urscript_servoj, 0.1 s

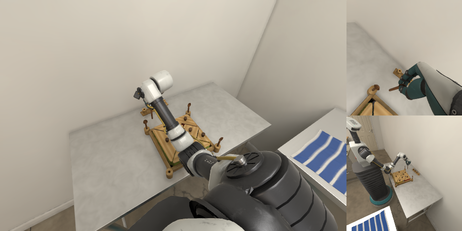R joints 29 15 102 13 -93 3, 549 -314 1034, 1 -2 -100, 100 -2 1, 0, tips 15 38 124, 24 52 125, 6 54 125, -10 43 56, -22 42 50. Torso joints 427. Base. Head -40 46. Camera 55 -56 1530, 53 -44 -72, -64 -77 0
servoj([0.4990, 0.2629, 1.7862, 0.2301, -1.6161, 0.0593])
rq_move(255)
set_thumb([0.015, 0.038, 0.124])
set_index([0.024, 0.052, 0.125])
set_middle([0.006, 0.054, 0.125])
set_ring([-0.010, 0.043, 0.056])
set_little([-0.022, 0.042, 0.050])
set_torso([0.427])
set_base([0.000, 0.000, 0.0000])
set_head([-0.6982, 0.8029])

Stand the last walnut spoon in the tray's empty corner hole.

servoj([0.4955, 0.2613, 1.7975, 0.2271, -1.6219, 0.0611])
set_thumb([0.016, 0.046, 0.121])
set_index([0.023, 0.048, 0.124])
set_middle([0.005, 0.049, 0.124])
set_base([-0.005, 0.003, -0.0012])
